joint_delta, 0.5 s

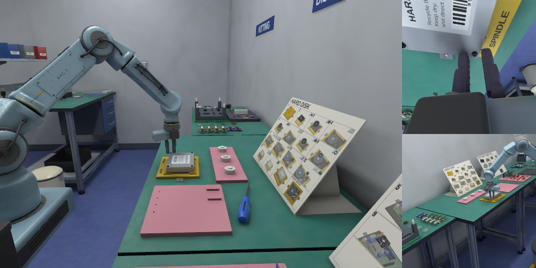R joints 32 46 -25 96 13 51 76, 427 -408 873, 1 0 -100, -37 93 0, 16. Torso joints 506. Base. Camera -508 -496 1219, 96 -3 -29, -3 -100 0

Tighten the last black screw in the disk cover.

R551484588503417474288500 T499
